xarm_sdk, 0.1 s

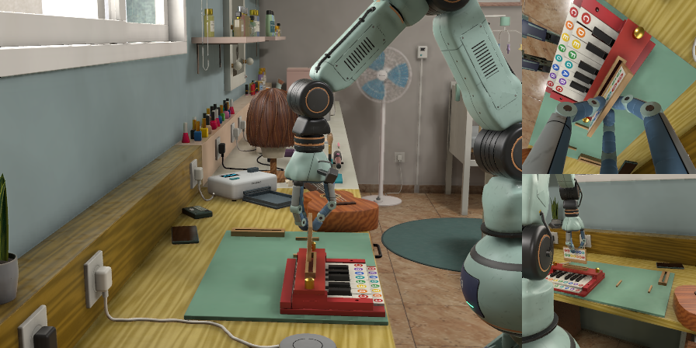R 390 139 152, 1 -1 -100, 100 -1 1, 11, tips 0 -14 147, 12 6 144, -11 6 147. Base. Camera 371 1483 521, 8 -98 -20, -100 -8 -1
arm.set_servo_cartesian([389.9, 138.9, 152.1, 179.5, 0.5, 89.6])
arm.set_gripper_position(64)
arm.move_thumb(0.0, -14.1, 146.6)
arm.move_index(11.6, 5.8, 144.3)
arm.move_middle(-11.1, 6.4, 146.9)
base.move(0.0, 0.0, 0.0)

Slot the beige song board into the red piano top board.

arm.set_servo_cartesian([389.6, 140.3, 150.2, 179.9, 0.2, 89.8])
arm.set_gripper_position(0)
arm.move_thumb(0.0, -9.3, 145.2)
arm.move_index(11.7, 3.4, 143.7)
arm.move_middle(-10.1, 3.7, 146.0)
